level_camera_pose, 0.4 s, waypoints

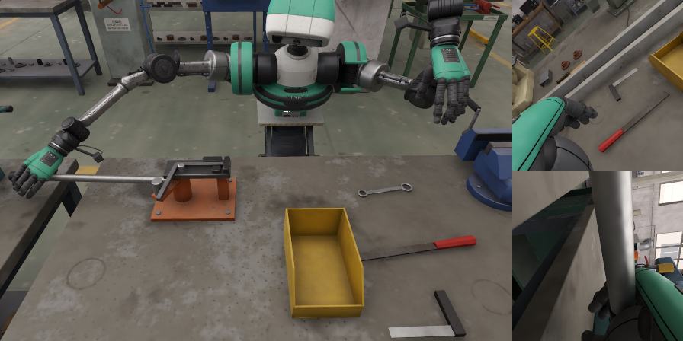R -670 663 710, -68 70 -22, 8 -23 -97, 22, tips 15 28 124, 21 65 125, 4 65 125, -12 65 122, -27 67 109. L 420 381 708, 0 100 -1, -2 1 100, 96, tips 15 12 123, 21 -106 124, 4 -106 125, -13 -107 122, -28 -104 102. Camera 707, 0 64 77, 100 0 0
R333666428432570478508477403022t500500500i500500500m500500500r500500500l500500500 L605595427500600499498501600096t500500500i500500500m500500500r500500500l500500500

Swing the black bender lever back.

R334666424429569483504480402007t503506500i500499500 L605595427500600500499500600096
